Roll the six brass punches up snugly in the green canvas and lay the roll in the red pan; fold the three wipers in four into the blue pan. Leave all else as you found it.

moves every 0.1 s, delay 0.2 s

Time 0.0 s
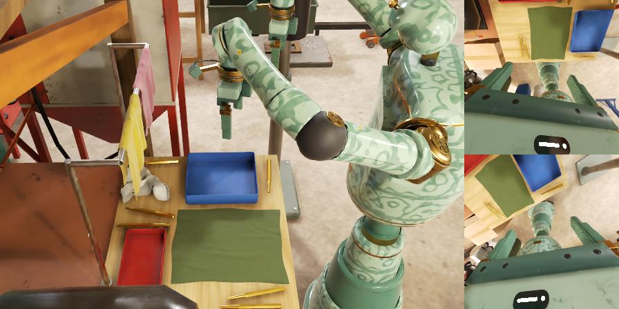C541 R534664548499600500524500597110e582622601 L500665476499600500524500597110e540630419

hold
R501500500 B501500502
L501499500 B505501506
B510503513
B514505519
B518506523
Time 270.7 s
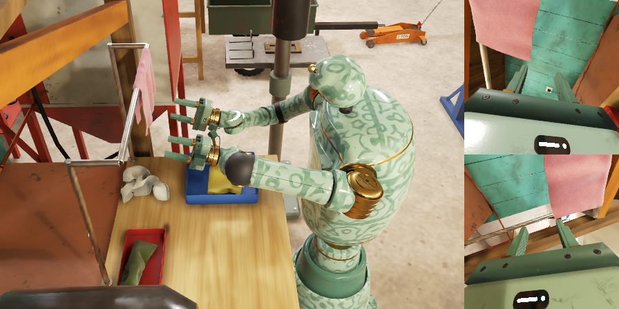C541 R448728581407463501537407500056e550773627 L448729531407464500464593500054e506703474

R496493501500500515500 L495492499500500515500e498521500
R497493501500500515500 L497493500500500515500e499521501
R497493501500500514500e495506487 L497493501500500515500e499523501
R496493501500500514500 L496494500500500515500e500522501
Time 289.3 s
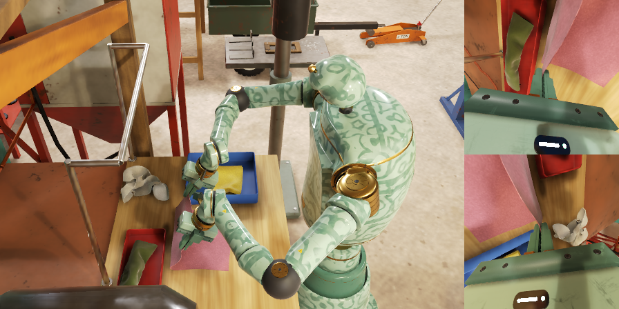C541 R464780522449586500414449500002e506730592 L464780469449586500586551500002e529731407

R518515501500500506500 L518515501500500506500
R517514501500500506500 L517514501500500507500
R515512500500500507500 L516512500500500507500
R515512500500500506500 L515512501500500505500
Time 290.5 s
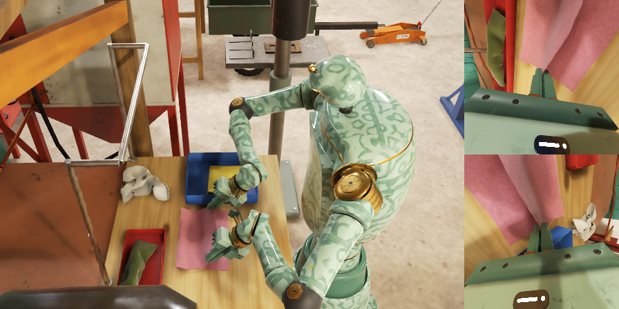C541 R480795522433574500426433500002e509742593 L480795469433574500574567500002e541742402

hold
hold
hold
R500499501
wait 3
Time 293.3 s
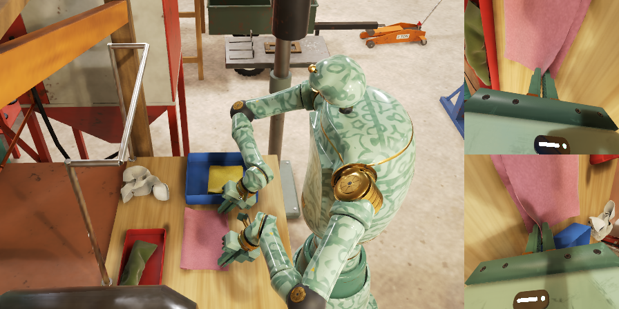C541 R489800522441581500419441500012e511745593 L490800469441581500581559500006e543743401

R501499500
hold
hold
hold
hold
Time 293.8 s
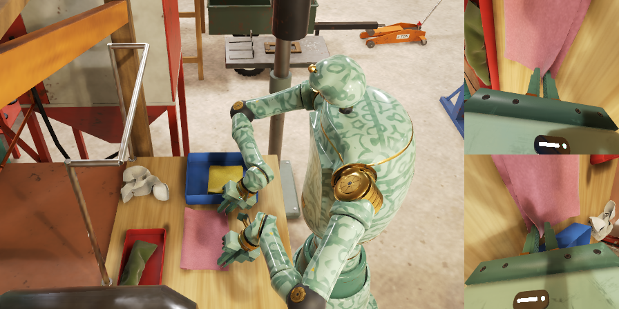C541 R490800522441581500419441500013e510745593 L490800469441581500581559500013e543743401

R502499500 L502499500
R504497501 L505497501
R506495501 L507494500
R507493500 L508493500
R509491500 L508492500500500499500
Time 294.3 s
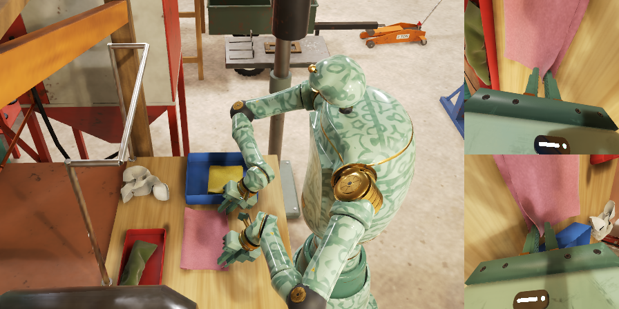C541 R491798522441581500419441500013e510745593 L491799469441581500581559500013e543743400

R509491500500500498500 L509492500500500498500
R508491500500500496503 L508491501500500497503
R507490500500500496500 L507489501500500496500
R504489500500501495505 L504488500500500494505
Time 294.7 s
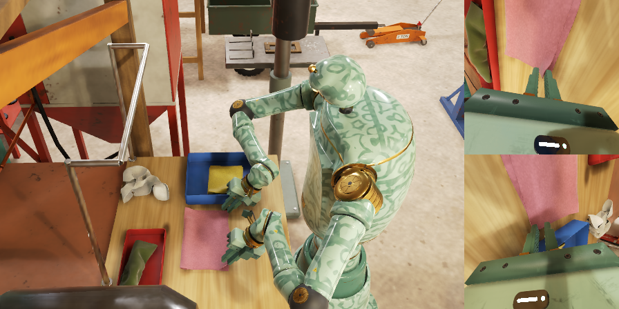C541 R494795522443582500418443500015e510743592 L495796469443582500582557500013e544741399

R501487500501501491500 L501487500500500491500
R498485500501500488504 L498485501500500488504
R495483499500500487500 L495482502500500488500
R495485499500500490500 L495485502500500490500
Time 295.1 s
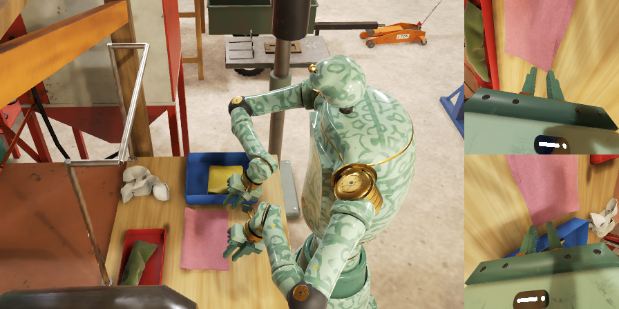C541 R496790522452588501412452500025e508738593 L496790469452588500588548500025e541737399

R498492499 L497492501
L500498500
hold
hold
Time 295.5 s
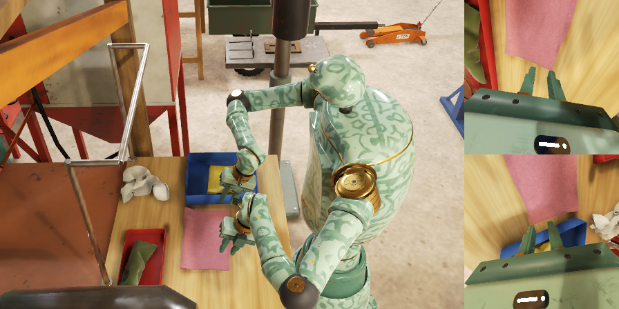C541 R494785521463593500407463500025e507734593 L494785470463593500593537500025e538733401

R502499498499506498503 L490498502500506498503
R505497496498513496505 L480497505499513496505
R506497495499515496500 L477498506499515496500
R505498494499515496500 L477498506499515496500
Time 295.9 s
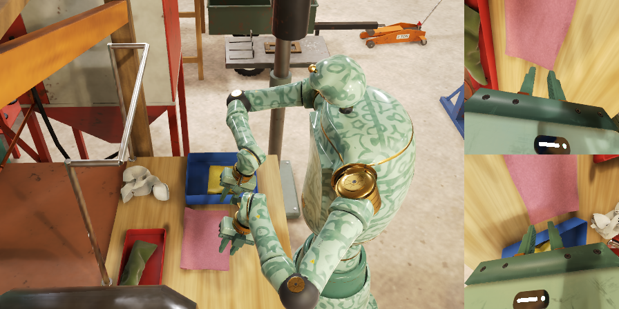C541 R495785521464593502407464507030e507733591 L491785470465594502593535493030e536733402

R505498494498515495500 L478497506499515496500
R505498494498515495505 L479498506499515496505
R504499494499515496500 L481499506499515496500
R504499493499515496503 L483499507499515497503
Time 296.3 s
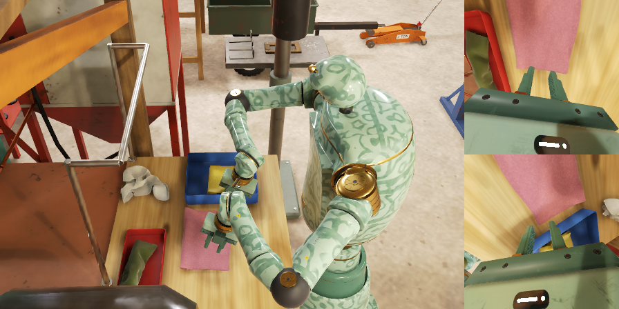C541 R497784518472596507409471529035e506728586 L481784473472596507591528471035e531733406

R503499494498515496500 L485499507498515497500
R503500494498514496500 L486499507498515496500
R503500493499514495500 L488499508499515496500
R503499492498515495503e500500491 L491500508499514496503
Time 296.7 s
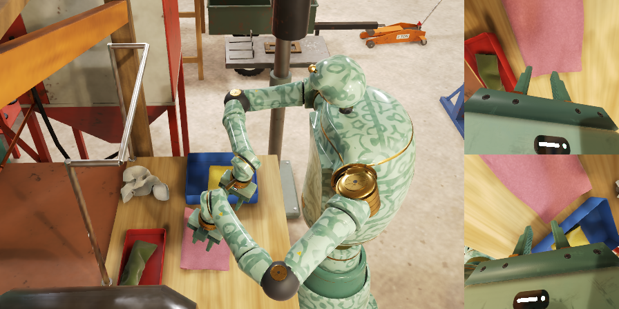C541 R498784515481598511418478553038e505726581 L473784477482598510582521447038e525733412

R501500492498515497500 L493500508498514498500
R500501492498514498500 L493500509497514499500
R499501490497513499500 L493501510497514499500
R498502489497514499500 L494502512498514499500
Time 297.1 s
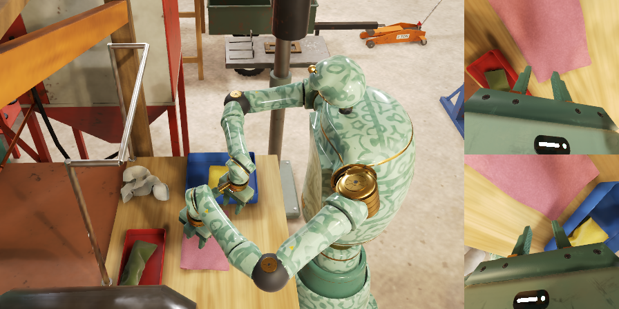C541 R499784512488599511429484569041e505725577 L469784480488599511571516431041e520734418

R497503489497514499500 L494502513498514499500
R496503489497514499503 L494503513497514499503
R495504488497514499500 L494504513497514499500
R495504488497514499500 L495504514498513500504
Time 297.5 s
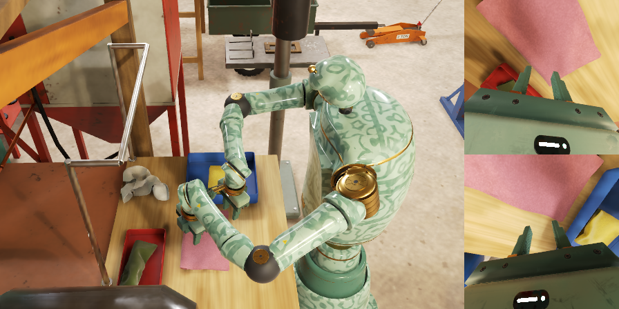C541 R498785507492599509445488583041e506725574 L466786485493599509554512417041e516735425

R495504488497513499500 L496505513498513500500
R495505489497513499500 L496505513497514499500
R495506490497514499500 L496505512497514499500
R496506491498514499503 L497506511498514499500
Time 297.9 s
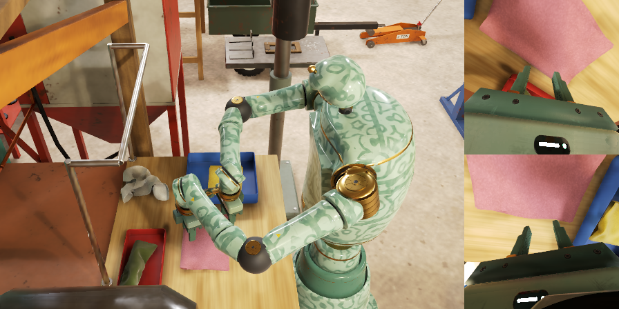C541 R495788501497600506467493594044e506727569 L464788492496600506533507406045e512736433

R497506492498514499500 L498507509498514499500
R497507493497514500500 L498506507498514499503
R498507495497514500500 L499506505497514499500
R499507497497512499500 L500507503497512499500
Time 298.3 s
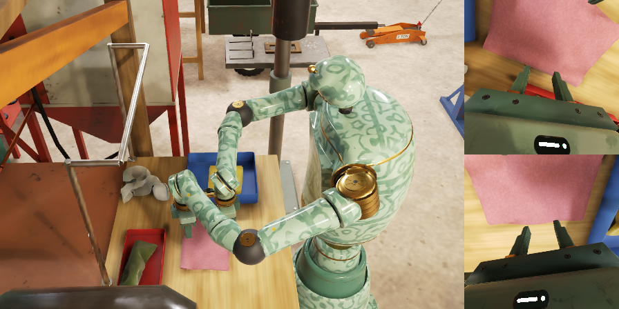C541 R493790498499600503486497599047e507728567 L463791496499600503514503401045e510738440

R500508499498508499500 L501509501499508500500
R500510500 L501511500
R500513500e503512500 L500512499
R501514500 L501513500
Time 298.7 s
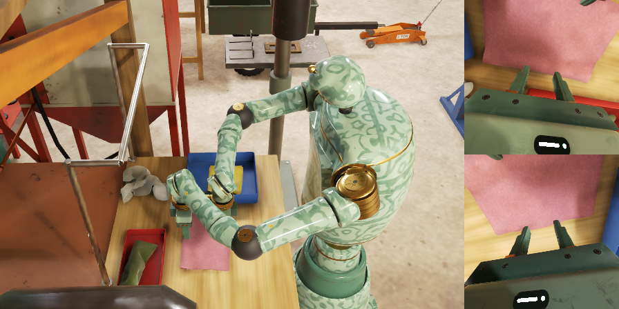C541 R492794497500600500501500600047e508731567 L463795497500600500499500400048e511740442

R501513500 L501512500
R500510500 L501510501
R500507500 L501508500
R500505500 L500505500
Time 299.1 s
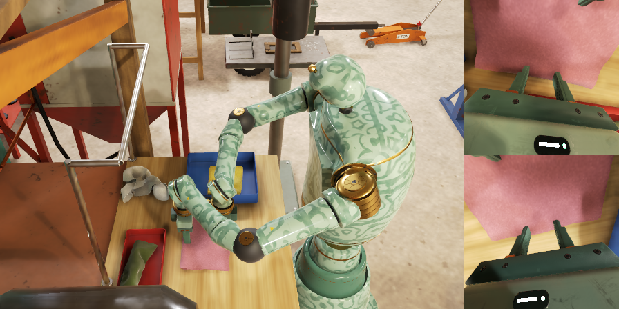C541 R492800496500600500501500600047e509735566 L463800497500600500499500400048e511743443

R501504500 L500503500
R501503501 L500503500
R501502501 L501502500
L501501501
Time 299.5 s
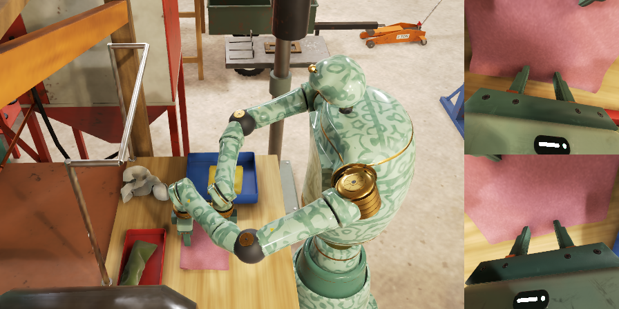C541 R492802496500600500501500600047e509736566 L463803497500600500499500400048e512744443

R500502500
hold
hold
R501502500500500500497 L500502500500500500495
hold
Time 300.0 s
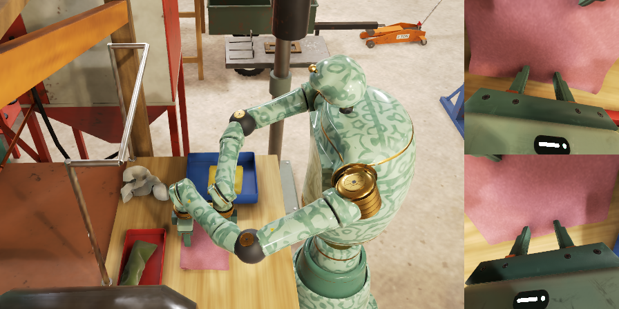C541 R492803496500600500501500600047e509736566 L463803497500600500500500400048e512744443

L501501500
hold
hold
R500502500500500500495 L501501500500500500496
hold
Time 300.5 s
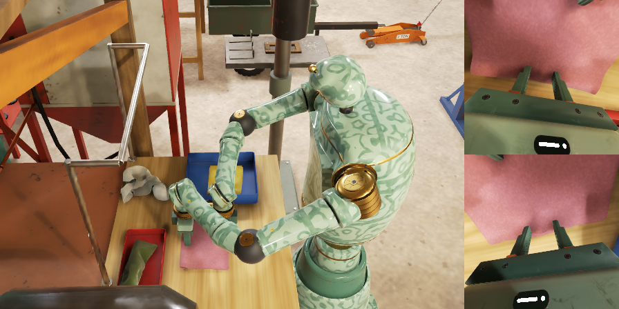C541 R492803496500600500501500600044e509736566 L463803497500600500500500400043e512744443

hold
R500502501500500500496 L500502500500500499496
hold
hold
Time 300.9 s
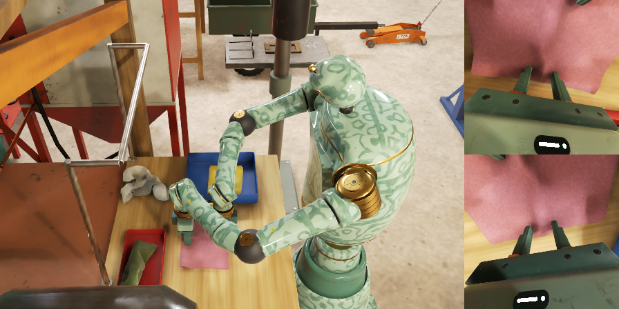C541 R492803496500600500501500600036e509736566 L463803497500600500500500400036e512744443

hold
R500502500500500500495 L500501500500500500495
hold
hold
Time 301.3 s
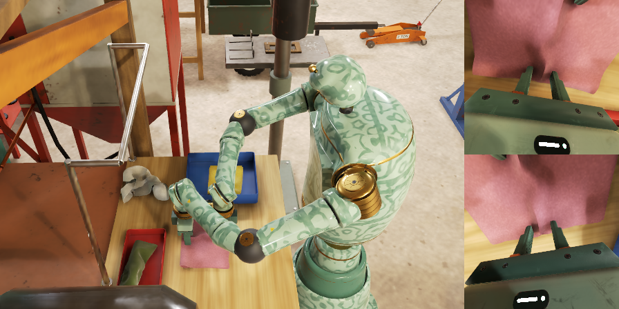C541 R492803497500600500500500600031e509736566 L463803497500600500500500400031e512744443

hold
R501502500500500500496 L501502500500500500496
hold
hold
hold
